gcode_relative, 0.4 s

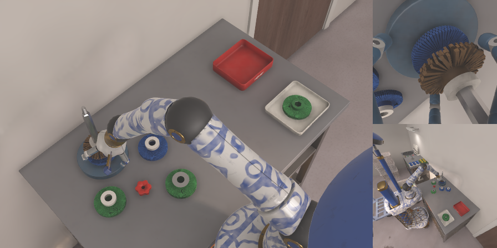R 678 121 69, 43 8 -90, 88 18 44, 122, tips 0 -69 147, 60 35 147, -59 34 147. Base. Camera 1 375 1232, 41 -36 -84, -70 -71 -3

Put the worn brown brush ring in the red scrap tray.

G91 G1 X-0.9 Y-0.3 Z0.6 A0.0 B0.0 C0.0 S110.5
M100 (thumb) 0.0 5.4 0.0
M100 (index) -6.8 -4.3 0.1
M100 (middle) 7.4 -4.1 0.1
